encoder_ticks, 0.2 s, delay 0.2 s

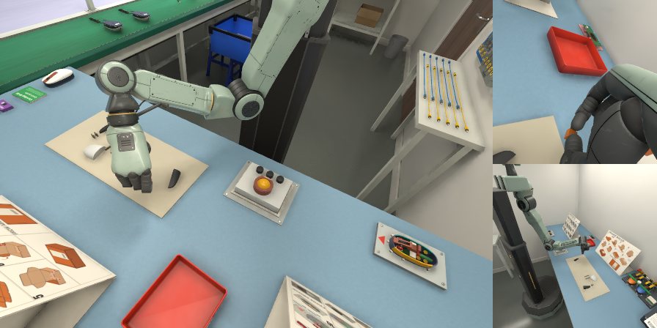R joints 64 16 99 38 -105 -68, 401 -370 91, 0 0 -100, 95 31 0, 1, tips 22 40 129, 25 67 131, 8 53 78, -13 51 70. Torso joints 675. Base. Camera 746 -151 621, -64 6 -76, -4 99 11
2775,2233,3175,2484,852,1273,1,22,40,129,25,67,131,8,53,78,-13,51,70,675,0,0,2048

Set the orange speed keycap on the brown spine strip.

2776,2229,3167,2482,859,1265,0,23,45,127,26,62,129,8,53,79,-13,51,70,691,0,0,2048
